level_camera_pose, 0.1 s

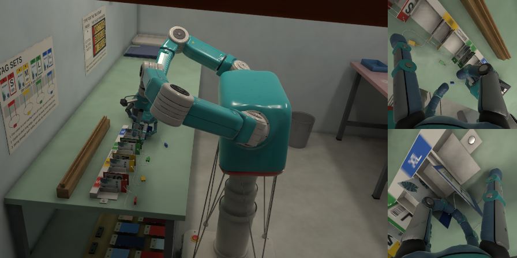R -155 765 1372, -17 98 -8, 98 17 -4, 0, tips 0 -5 110, 84 0 118, 0 6 110, -75 0 122. L -151 602 1185, -20 96 18, -98 -21 6, 24, tips 0 19 111, 94 0 111, 0 -19 111, -96 0 108. Base. Camera 788, 4 46 89, 100 -8 0
R461691593483598492598517496000t500500500i500500500m500500500r500500500 L462651546480596518402479506024t500500500i500500500m500500500r500500500 B500500500

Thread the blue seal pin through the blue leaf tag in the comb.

R461691592t500508493i501500500m500487490 Li503500497
